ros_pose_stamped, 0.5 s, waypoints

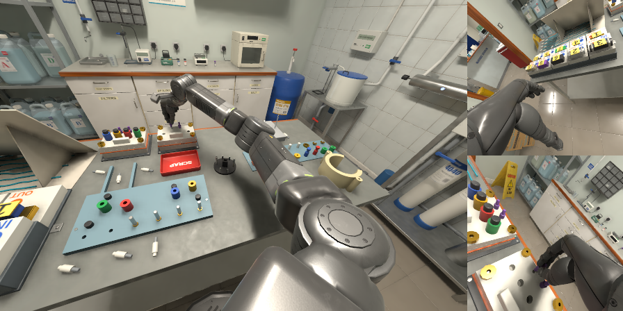R 723 -365 100, 12 0 -99, 99 0 12, 0, tips 14 38 124, 24 51 126, 6 56 126, -10 43 56, -22 42 51. L 261 523 329, -1 0 -100, -100 0 1, 96, tips 15 12 123, 21 -106 124, 4 -106 125, -13 -107 122, -28 -104 102. Base. Head -48 38. Camera 101 -64 473, 46 -59 -66, -74 -67 8
right_pose: {position: {x: 0.7228, y: -0.3647, z: 0.1005}, orientation: {x: 0.707, y: 0.704, z: 0.043, w: 0.042}}
right_gripper: {position: 0.0004}
right_thumb: {thumb_x: 0.0144, thumb_y: 0.0382, thumb_z: 0.1245}
right_index: {index_x: 0.0236, index_y: 0.0514, index_z: 0.1256}
right_middle: {middle_x: 0.0062, middle_y: 0.0559, middle_z: 0.1256}
right_ring: {ring_x: -0.0102, ring_y: 0.0430, ring_z: 0.0561}
right_little: {little_x: -0.0220, little_y: 0.0421, little_z: 0.0510}
left_pose: {position: {x: 0.2613, y: 0.5229, z: 0.3291}, orientation: {x: 0.708, y: -0.707, z: -0.001, w: 0.003}}
left_gripper: {position: 0.0960}
left_thumb: {thumb_x: 0.0151, thumb_y: 0.0120, thumb_z: 0.1231}
left_index: {index_x: 0.0211, index_y: -0.1057, index_z: 0.1242}
left_middle: {middle_x: 0.0040, middle_y: -0.1062, middle_z: 0.1253}
left_ring: {ring_x: -0.0125, ring_y: -0.1069, ring_z: 0.1215}
left_little: {little_x: -0.0281, little_y: -0.1044, little_z: 0.1022}
base: {forward: 0.0000, left: 0.0000, turn_left: 0.000}
head: {pan: -0.841, tilt: 0.655}

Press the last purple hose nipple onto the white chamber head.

right_pose: {position: {x: 0.7200, y: -0.3646, z: 0.0945}, orientation: {x: 0.704, y: 0.707, z: 0.044, w: 0.045}}
right_gripper: {position: 0.0000}
right_thumb: {thumb_x: 0.0157, thumb_y: 0.0473, thumb_z: 0.1216}
right_index: {index_x: 0.0222, index_y: 0.0468, index_z: 0.1238}
right_middle: {middle_x: 0.0062, middle_y: 0.0488, middle_z: 0.1216}
right_ring: {ring_x: -0.0098, ring_y: 0.0417, ring_z: 0.0573}
right_little: {little_x: -0.0217, little_y: 0.0421, little_z: 0.0509}
left_pose: {position: {x: 0.2610, y: 0.5228, z: 0.3292}, orientation: {x: 0.708, y: -0.707, z: 0.000, w: 0.001}}
base: {forward: -0.0001, left: -0.0002, turn_left: 0.000}
